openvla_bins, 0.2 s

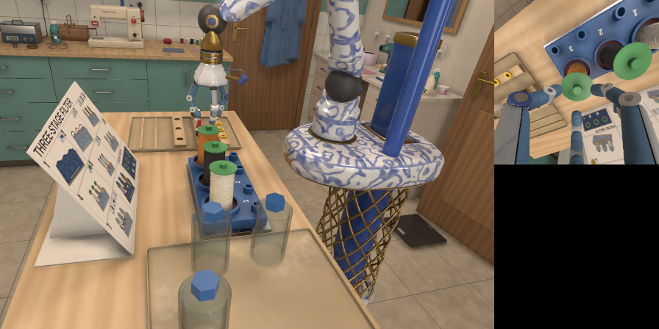R -108 -141 949, -9 87 49, -67 31 -67, 50, tips 0 -33 146, 29 16 147, -28 16 147. Base. Camera 552, 9 -87 -49

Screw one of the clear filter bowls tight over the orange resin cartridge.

128 128 128 128 128 128 90 128 128 128 128 128 128 128 128 128 128 135 128
